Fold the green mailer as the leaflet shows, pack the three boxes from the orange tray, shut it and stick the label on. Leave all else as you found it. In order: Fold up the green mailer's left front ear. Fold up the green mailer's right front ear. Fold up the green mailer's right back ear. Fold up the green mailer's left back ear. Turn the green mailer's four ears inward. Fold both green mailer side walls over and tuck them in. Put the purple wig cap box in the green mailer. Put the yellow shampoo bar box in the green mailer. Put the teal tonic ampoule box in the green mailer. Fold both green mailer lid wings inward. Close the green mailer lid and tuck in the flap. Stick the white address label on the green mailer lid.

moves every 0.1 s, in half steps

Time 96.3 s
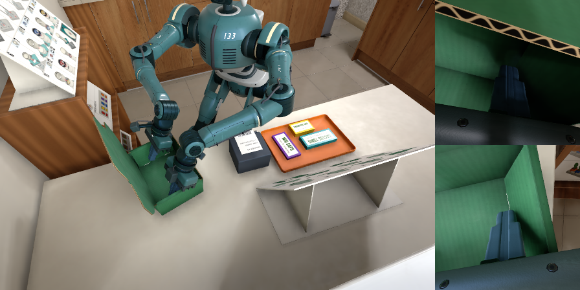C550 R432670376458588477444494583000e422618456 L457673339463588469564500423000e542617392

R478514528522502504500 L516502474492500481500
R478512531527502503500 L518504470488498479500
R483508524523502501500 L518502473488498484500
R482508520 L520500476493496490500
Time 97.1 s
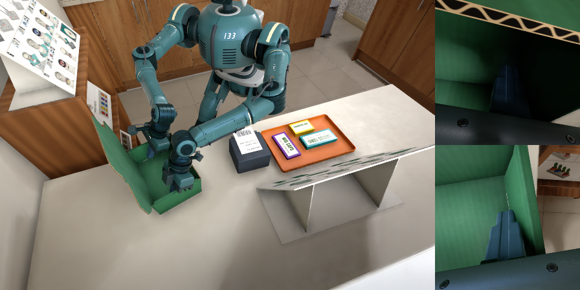C550 R429671380456589490444482581000e424618455 L458673336474590464562486422000e536616393

hold
hold
hold
hold
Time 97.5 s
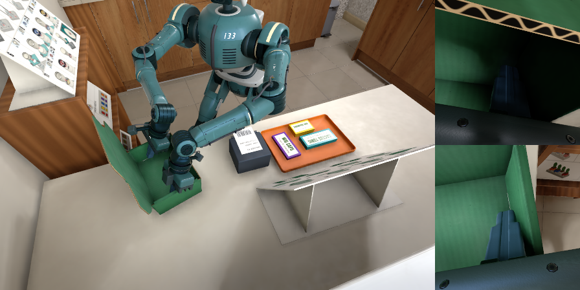C550 R429671380456589490444482581000e424618455 L458673336474590464562486422000e536616393

hold
hold
hold
R488510511506502501500 L519502479
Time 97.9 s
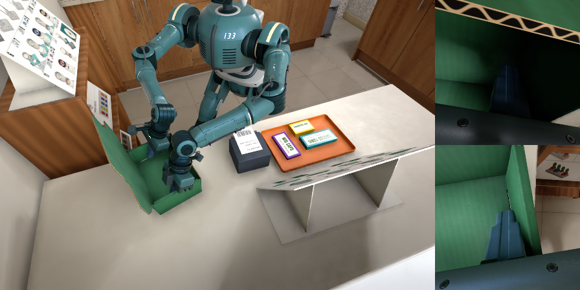C550 R429671380456589490445481581000e424618455 L458673336474590464562486422000e536616393

R488516511502500506500 L518508480494496502500
R487524509498500511500 L518516480492498506500
R487532509496500512500 L519524482490498507500
R488540511498498511500 L519532482491498509500
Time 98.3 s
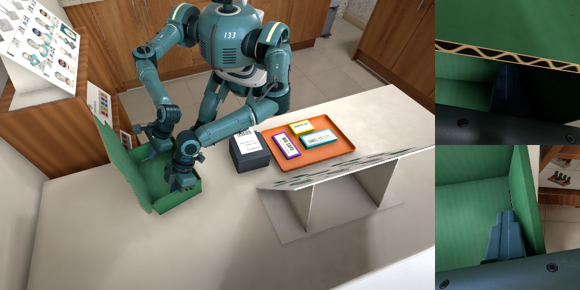C550 R429673380450585485444482581000e424618455 L458674335469586459561486422000e540617393

R486544512499498513500 L517540483491498511500
R486544512496500512500 L518548484490498514500
R488546511497500510500
R489544508499500506500 L517548486
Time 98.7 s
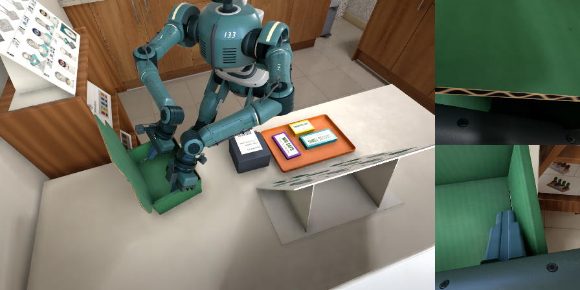C550 R429673380447583484445480581000e425619454 L458674335465583457560484421000e543617392

R494530502500502497500 L514534492507492503500
R499514496500504490500 L508518501513492498500
R505498489500504483500 L502502506517492496500
R506482484500504483500 L495486511518494497500
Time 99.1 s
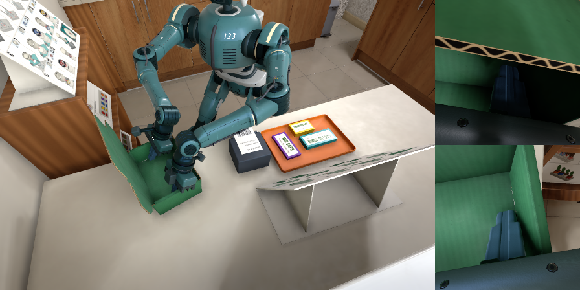C550 R430673379455589487444484582000e425619454 L459674337472589465562489423000e540617393

R505480487499502488500 L493482510510496500500
hold
hold
hold
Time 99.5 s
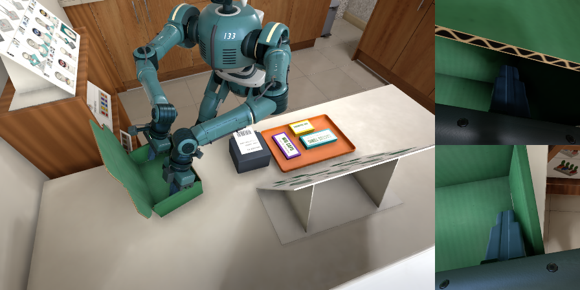C550 R431671377458590487444486582000e426618454 L458672338472590467563491423000e538615393

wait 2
R498500501 L500500500
R498500504
hold
R498500501
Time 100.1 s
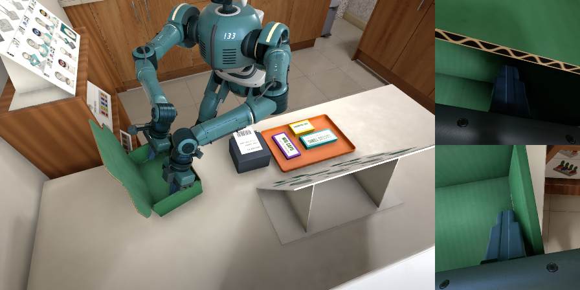C550 R430671378458590487444486582000e425618454 L458672338472590467563492423000e538615393

L500500500
hold
R498502504501500502500 L502500496499500498500
R493504510504502502500 L506504488497500495500
R487506516510502503500 L511506480494500495500
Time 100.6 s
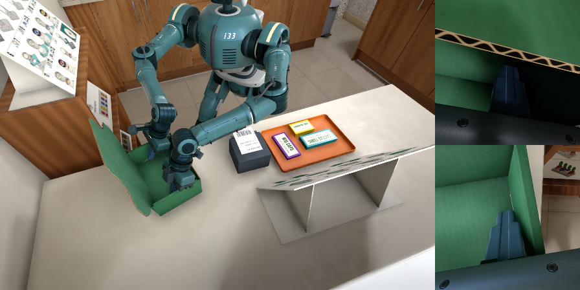C550 R430671379457590488445485582000e424618454 L458672337473590466563490423000e538615393

R484508519510502503500 L513508476493500493500
R486510518508500504500 L516510474492500496500
R486518515501500509500 L515516477491500501500
R486528512498500514500 L518524477490498507500
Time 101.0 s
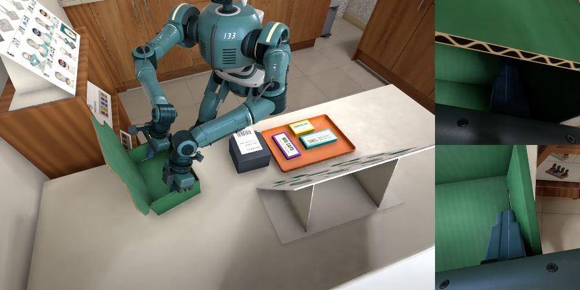C550 R429672380454588489445481581000e424618455 L458674335472589463561486422000e538616393

R486534512498500514500 L519530479490498510500
R485542513499500513500 L519538479490498510500
R485550513499500513500 L519548479489498513500
R484552516500500510500 L519552479490498514500
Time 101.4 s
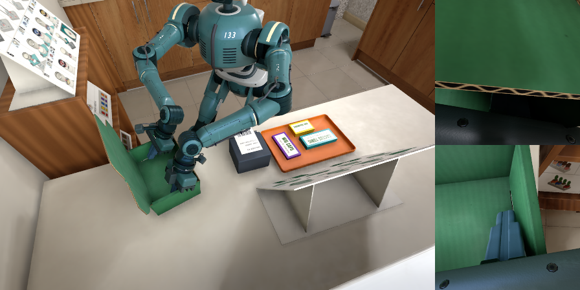C550 R429673380447583483445481581000e424618454 L458674335466584458560485421000e541617392

R486552515500500507500
hold
hold
hold
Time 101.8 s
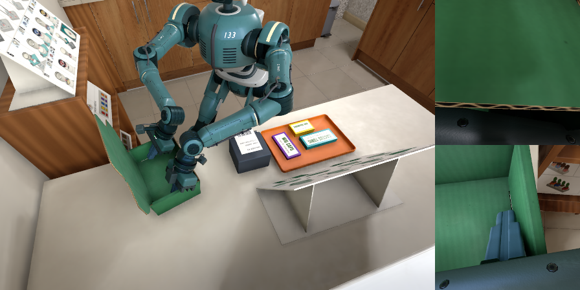C550 R429673380446582484445480581000e425619454 L458674335465583457559484421000e542617392

hold
hold
hold
hold
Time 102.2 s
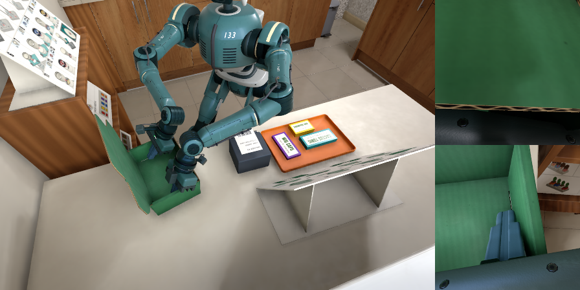C550 R429673380446582484445480581000e425619454 L458674335465583457559484421000e542617392

hold
hold
hold
hold
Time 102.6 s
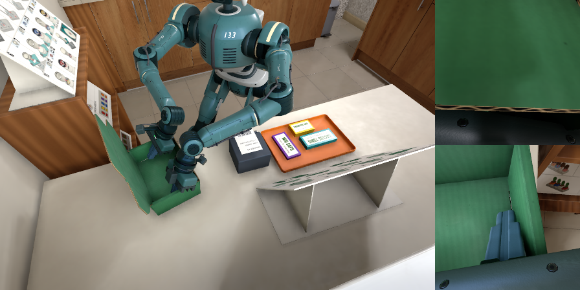C550 R429673380446582484445480581000e425619454 L458674335465583457559484421000e542617392

hold
hold
R494540502500500503500 L514542492500494510500
R500528493497502500500 L508530501504494509500
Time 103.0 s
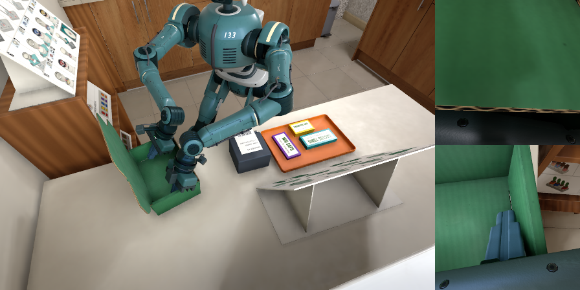C550 R429674380446583485445480581000e425619454 L458674336466584457559484421000e542617392

R504510488497502492500 L502514506511492505500
R507492483497502485500 L495498511517492503500
R511476477495504476500 L490480517523494501500
R517466478496504473500 L486468522526496499500
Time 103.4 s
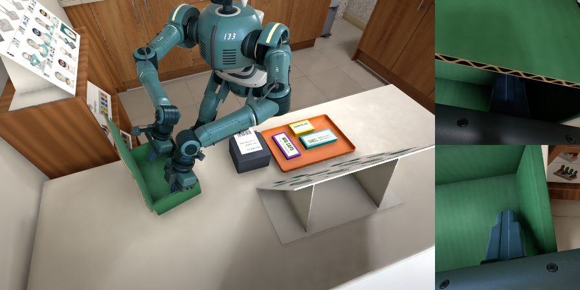C550 R431671377457589485445487582000e425618454 L458673338470590467563493423000e539616393

R512476486497502482500 L488476518516500498500
hold
L500502500501500502500
L500502500
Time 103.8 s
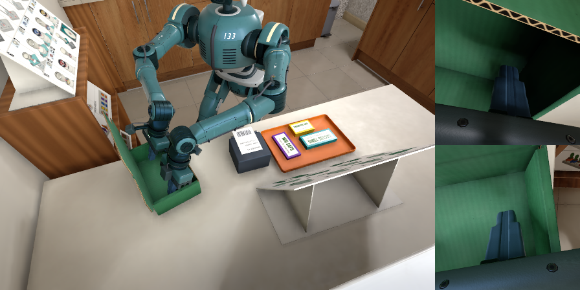C550 R433668375464592484445492583000e426617454 L457669340471592474563498422000e537615393

hold
hold
R500504500
L500504500
hold
